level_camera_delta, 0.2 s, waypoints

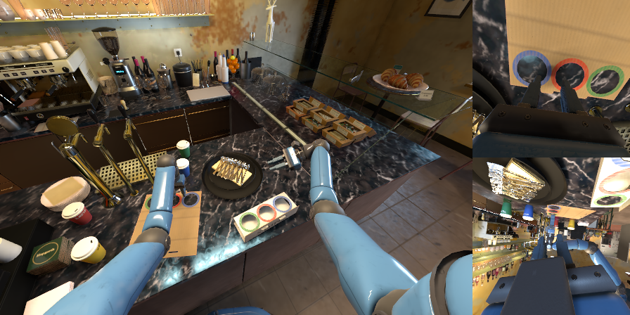R 168 584 557, -88 47 -5, 20 29 -94, 23. L -293 734 505, 0 100 0, -100 0 -7, 40. Base. Head -5 43. Camera 1716, 0 69 73, 100 0 0

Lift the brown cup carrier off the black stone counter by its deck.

R500499500499500500500 L500500500500500500500 B500500500
